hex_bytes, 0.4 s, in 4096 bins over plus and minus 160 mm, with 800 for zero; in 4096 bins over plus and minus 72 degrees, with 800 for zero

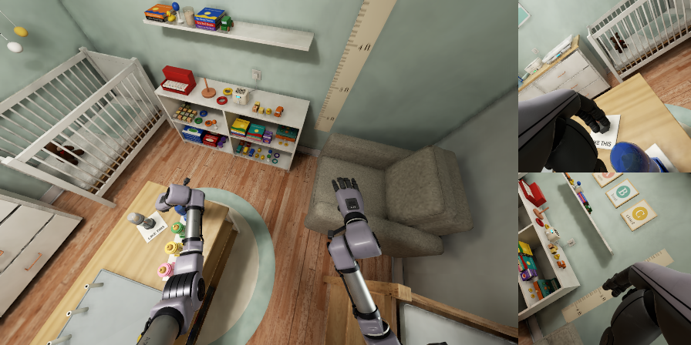R 315 636 248, 29 82 49, -19 -45 87, 96, tips 15 -12 123, 26 105 124, 5 106 125, -16 106 122, -40 102 103. L -402 793 268, 0 100 0, 99 0 -14, 68, tips 15 -5 124, 24 -88 125, 5 -88 125, -12 -42 60, -28 -39 55. Base. Camera 1800, 0 87 49, 100 0 0

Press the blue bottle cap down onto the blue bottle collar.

8008008008008008000008008008008008008008008008008008008008008008007FF8057E78008008003D98007F4800800800800800812800804818842805812840800800800
